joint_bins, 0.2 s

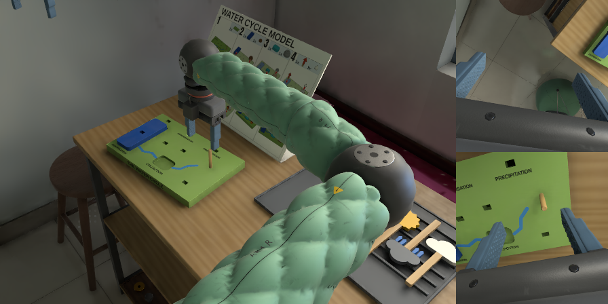R joints 91 20 -94 82 -89 86 -104, 868 33 111, 0 0 -100, -24 -97 0, 70. L joints 105 55 -92 77 -84 102 -158, 875 522 337, 0 0 -100, 0 -100 0, 110. Torso joints 566. Camera 123 -431 776, 69 36 -63, 47 -88 0

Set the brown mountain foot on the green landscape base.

129 142 127 135 128 127 121 162 128 128 128 128 128 128 128 255 128
